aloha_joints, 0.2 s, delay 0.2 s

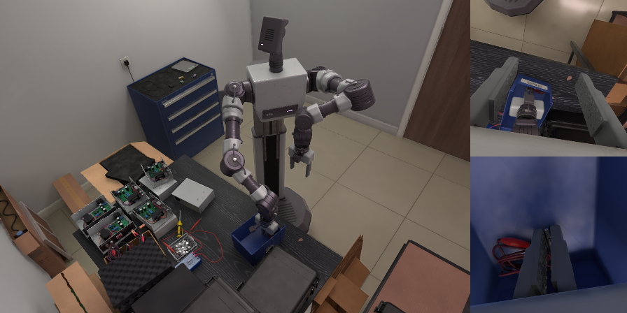R joints 66 18 -104 59 -65 -9 6, 513 -188 755, -7 -7 -100, -81 -58 10, 7. L joints 110 8 -111 121 -65 8 148, 388 22 1038, -1 0 -100, 80 60 0, 75. Torso joints 821. Camera 1339 -362 2102, -73 7 -68, 18 98 -9
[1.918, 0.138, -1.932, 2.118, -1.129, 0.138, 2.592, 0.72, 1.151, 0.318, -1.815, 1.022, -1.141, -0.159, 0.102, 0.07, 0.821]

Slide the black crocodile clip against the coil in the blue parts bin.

[1.918, 0.138, -1.932, 2.118, -1.128, 0.138, 2.592, 0.72, 1.155, 0.316, -1.827, 1.031, -1.132, -0.151, 0.052, 0.00, 0.821]
